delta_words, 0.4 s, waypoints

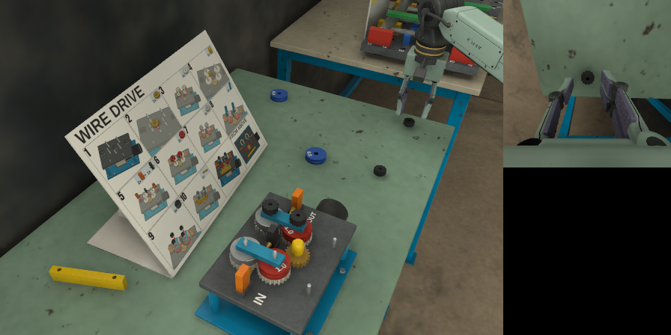R 397 593 924, 0 100 0, -88 0 47, 46. Base. Camera 1467, 0 65 76, 100 0 0

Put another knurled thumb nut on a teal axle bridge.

R left 1 down 32 away 2 B500500500
